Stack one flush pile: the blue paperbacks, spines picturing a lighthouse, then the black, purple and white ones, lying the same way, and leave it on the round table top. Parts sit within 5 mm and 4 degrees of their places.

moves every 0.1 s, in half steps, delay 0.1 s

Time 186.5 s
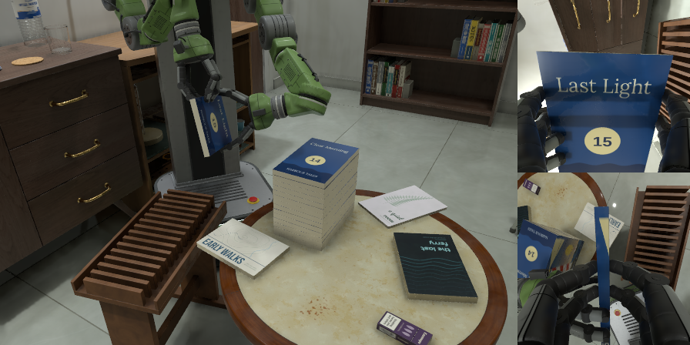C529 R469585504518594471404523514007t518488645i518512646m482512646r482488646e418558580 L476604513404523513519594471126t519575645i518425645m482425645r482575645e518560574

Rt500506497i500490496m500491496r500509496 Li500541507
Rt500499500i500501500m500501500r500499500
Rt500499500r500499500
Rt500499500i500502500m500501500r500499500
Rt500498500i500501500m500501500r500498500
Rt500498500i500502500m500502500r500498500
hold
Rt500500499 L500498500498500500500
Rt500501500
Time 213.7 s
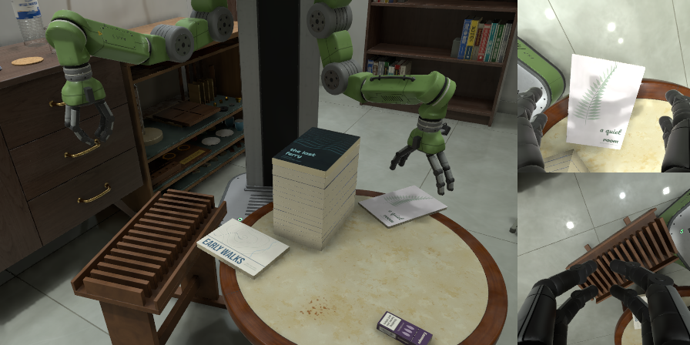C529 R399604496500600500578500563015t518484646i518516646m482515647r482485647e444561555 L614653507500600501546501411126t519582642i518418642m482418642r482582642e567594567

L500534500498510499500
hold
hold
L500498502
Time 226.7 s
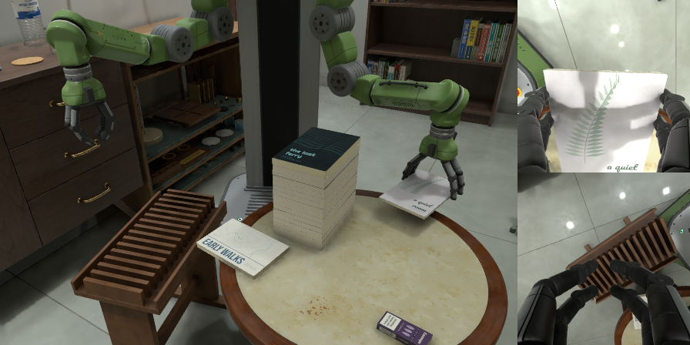C529 R399604496500600500578500563015t518484646i518516646m482515647r482485647e444561555 L623655507500600500567501426126t519573646i518428647m482428647r482572646e571594563

R500474502e500480498 L499472502e500488500
R500464502e500472498 L500464500e500480500
R500468500e500474498 L500470500e502476500
R500478502e500478500 L500478500e500476500
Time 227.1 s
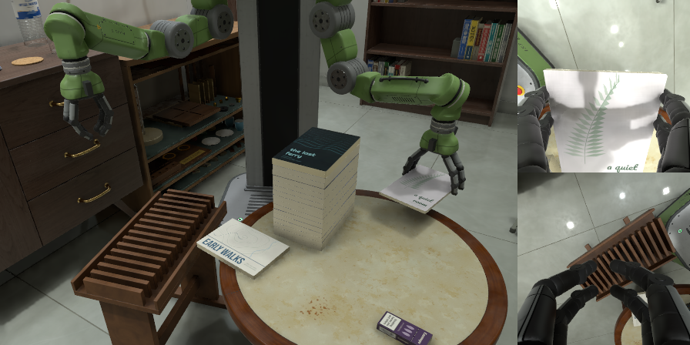C529 R399599496500600500578500563015t518484646i518516646m482515647r482485647e444558555 L623650507500600500567500426126t519573646i518428647m482428647r482572646e571591563

R500476502e500476500 L500476500t500475505m500540505e500476500
R500474502e500476500 L500474502e500476500
R499476502e500478500 L500474502e500476500
R499476502e500478500 L500474502e500476500
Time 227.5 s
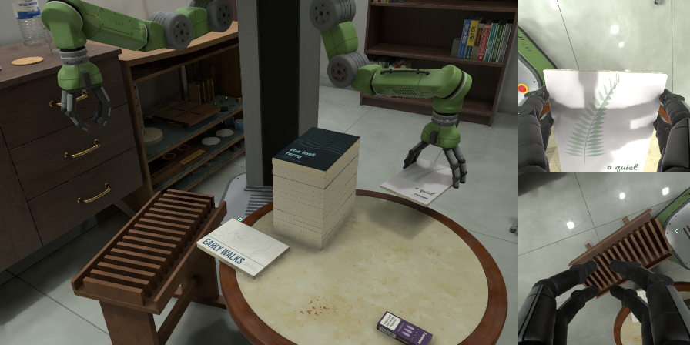C529 R399594496500600500578500563015t518484646i518516646m482515647r482485647e444552555 L623645507500600500567501425126t519573646i518428647m482428647r482572646e571586563

R500476502e500476500 L500476500e500478500
R500478500e500478500 L500478500e500478500
R500478502e500480500 L500478502e500478500
R500478502e500480500 L500480502e500478500
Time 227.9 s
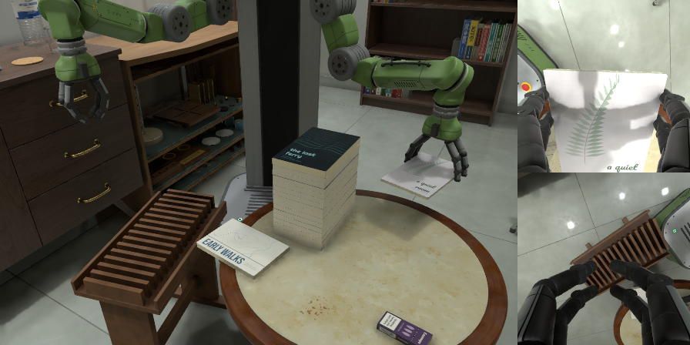C529 R399589496500600500578500563015t518484646i518516646m482515647r482485647e444546555 L623639507500600500567501425126t519573646i518428647m482428647r482572646e571580563

Re502486500 L500488502e500480500
Re502494500 Le500488500
hold
hold
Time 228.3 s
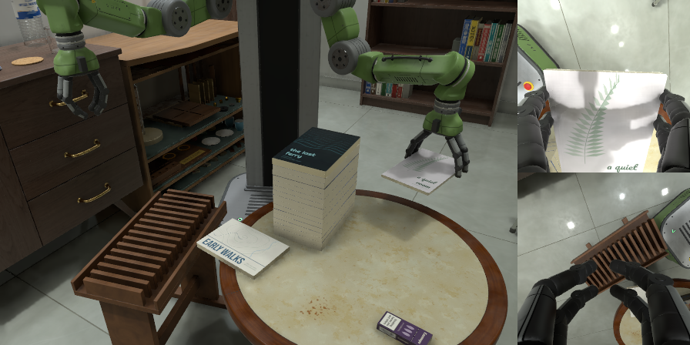C529 R399586496500600500578500563015t518484646i518516646m482515647r482485647e444544555 L623638507499600500567501425126t519573646i518428647m482428647r482572646e571577563

hold
L491472488
L478446471500498500500
L461438444500496500500
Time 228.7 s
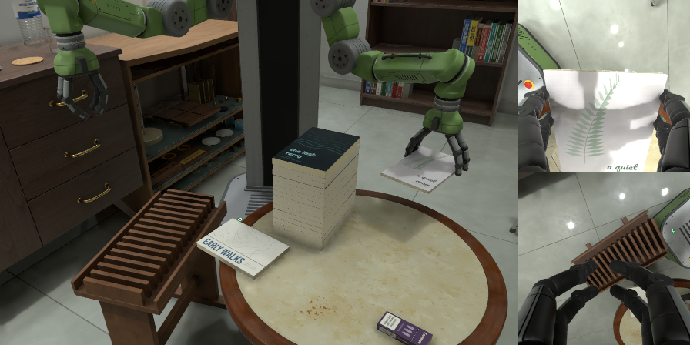C529 R399587496500600500578500563015t518484646i518516646m482515647r482485647e444544555 L622634505500600500567500426126t519573646i518428647m482428647r482572646e571577563

L445442423498494500500
L435448409499492502500
L431452406499490502500
L421454411499490502500t500474505m500539505
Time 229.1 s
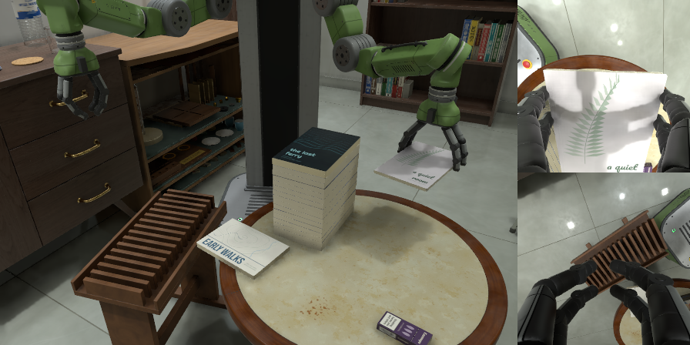C529 R399587496500600500578500563015t518484646i518516646m482515647r482485647e444544555 L608621485500600500572500430126t519573646i518428647m482428647r482572646e573572553

L412452423499490502500
L400450449499490502500
L391450476499490502500
L387452510499490502500
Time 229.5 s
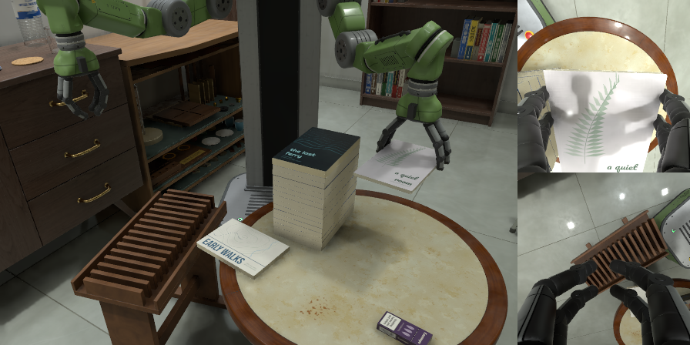C529 R399587496500600500578500563015t518484646i518516646m482515647r482485647e444544555 L586611473500600500577500436126t519573646i518428647m482428647r482572646e570567546

L390456539499490502500
L393460556499490504500
L394464562499490504500
L397472564501492504500
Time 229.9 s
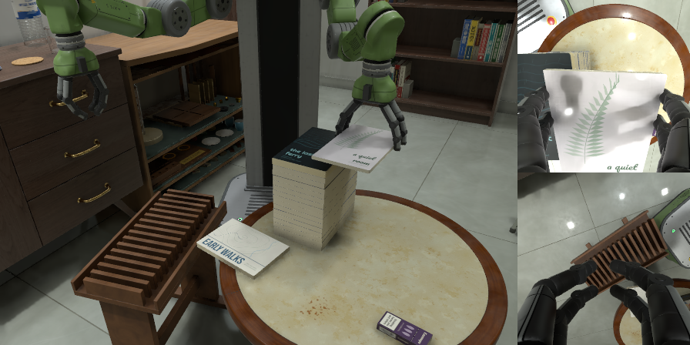C529 R399587496500600500578500563015t518484646i518516646m482515647r482485647e444544555 L565603481500600498581499441126t519573646i518428647m482428647r482572646e565564554

L402482562500494502500
Re500502498 L424504550500496502500e500482541
L447522536
L472520520501498504500
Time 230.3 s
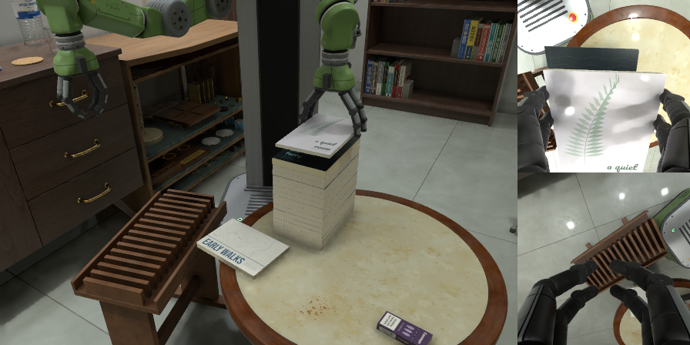C529 R399586496501600500578500563015t518484646i518516646m482515647r482485647e444544555 L546602493500600498584499445126t519573646i518428647m482428647r482572646e564560566

hold
hold
hold
hold
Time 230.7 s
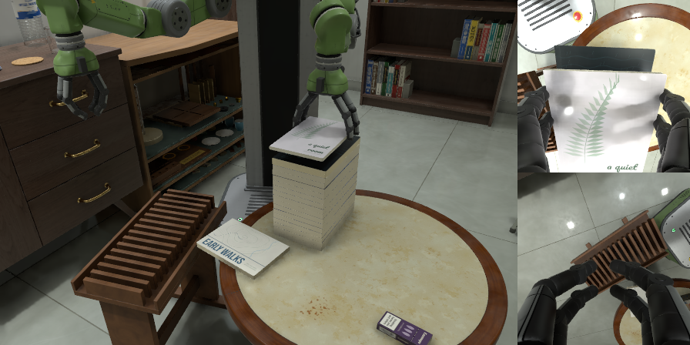C529 R399587496500600500578500563015t518484646i518516646m482515647r482485647e444545555 L544603494499600498584500446126t519573646i518428647m482428647r482572646e564561567

hold
L503498503
hold
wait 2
L506508509
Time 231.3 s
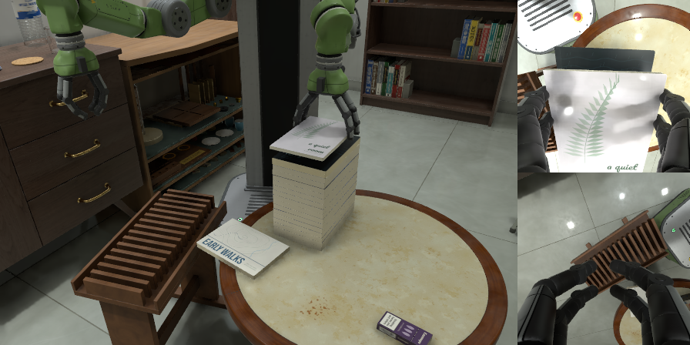C529 R399587496500600500578500563015t518484646i518516646m482515647r482485647e444545555 L544603494499600498584500446126t519573646i518428647m482428647r482572646e564561568

L511518518
L511520520m500538506r500459506
L508516516
L507512511
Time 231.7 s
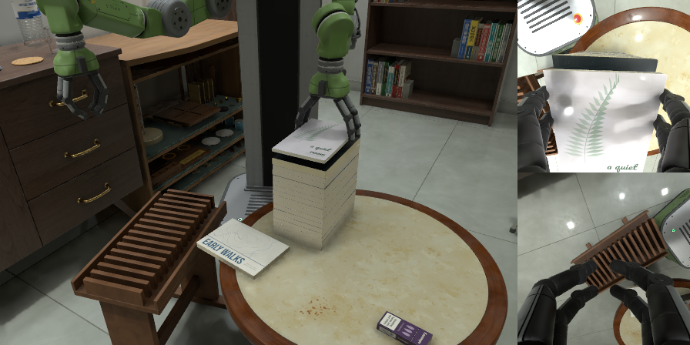C529 R399587496500600500578500563015t518484646i518516646m482515647r482485647e444545555 L546607497499600498584500446126t519573646i518428647m482428647r482572646e565562571

L504508507
L503502505
hold
hold
